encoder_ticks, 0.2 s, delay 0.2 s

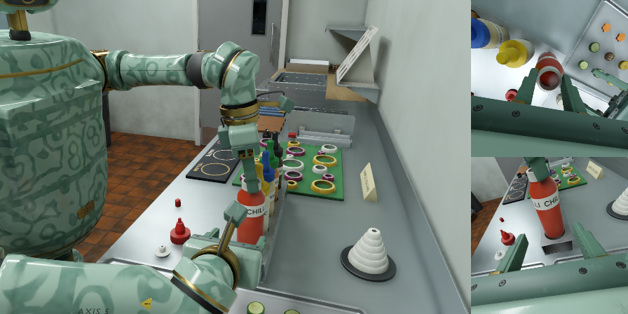R joints 85 44 -97 74 -33 66 -115, 551 -118 1022, -1 95 -30, 100 0 -1, 72. L joints 101 2 -82 68 120 -120 -59, 551 -19 1087, 18 4 -98, 25 -97 1, 37. Torso joints 341. Base. Camera 666 -598 1387, -23 89 -39, 97 26 2
3018,2546,948,2895,1676,2793,734,72,3192,2069,1117,2826,3419,687,1375,37,341,0,0,2048

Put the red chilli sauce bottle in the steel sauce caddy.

3018,2547,948,2895,1676,2793,734,72,3182,2070,1115,2831,3407,694,1374,31,341,0,0,2048
